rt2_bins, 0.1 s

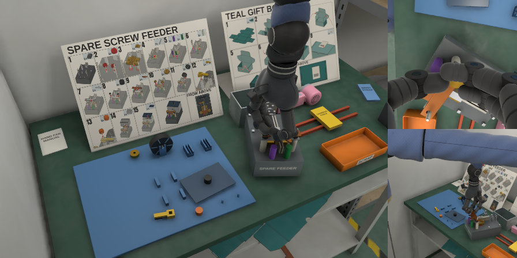R 584 -367 137, -1 1 -100, 97 -24 -1, 0, tips 0 -15 156, 15 -4 154, -15 18 163. Base. Camera 268 198 734, 52 -51 -69, -69 -72 0

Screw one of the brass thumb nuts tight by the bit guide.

0 128 128 128 128 128 128 248 128 127 128 128 130 128 128 129 128 128 128 128
